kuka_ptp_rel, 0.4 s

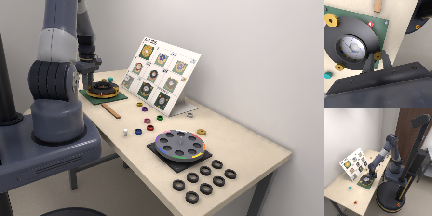R joints -55 34 101 0 45 117, 284 323 59, 0 -1 -100, -88 -47 0, 24. Torso joints 488. Base. Camera -109 -676 468, 59 68 -43, 78 -61 9

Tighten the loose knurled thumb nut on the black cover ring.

PTP_REL {A1 -0.15, A2 0.00, A3 0.04, A4 -0.41, A5 0.01, A6 32.82}
GRIP(38.6)
